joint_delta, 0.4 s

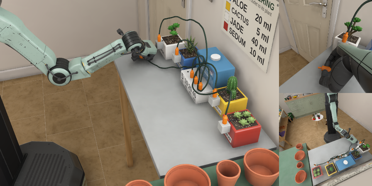R joints -12 27 89 39 -90 -9, 623 287 6, -31 37 -88, 76 65 0, 2, tips 23 38 128, 25 68 130, 8 52 82, -13 48 73. Torso joints 531. Camera 792 -1160 907, -10 79 -61, 99 9 -5

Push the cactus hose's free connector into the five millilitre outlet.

R503502524502478515498t500506498i501495498m500501494r500502495
